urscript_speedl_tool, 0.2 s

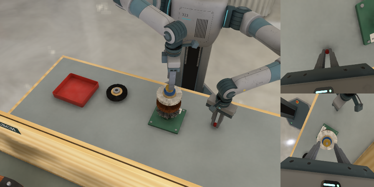R 111 811 805, 0 100 0, -1 0 -100, 60. L 344 1060 748, 0 100 1, -79 -1 62, 17. Base. Camera 1082, -2 74 67, 100 3 0

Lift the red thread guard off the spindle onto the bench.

speedl(in_tool([0.000, 0.000, 0.000, 0.00, 0.00, 0.00]), a=5) # right
rq_move(135) # right
speedl(in_tool([-0.001, 0.004, 0.008, 0.00, 0.00, 0.00]), a=5) # left
rq_move(255) # left
set_base([0.000, 0.000, 0.00])
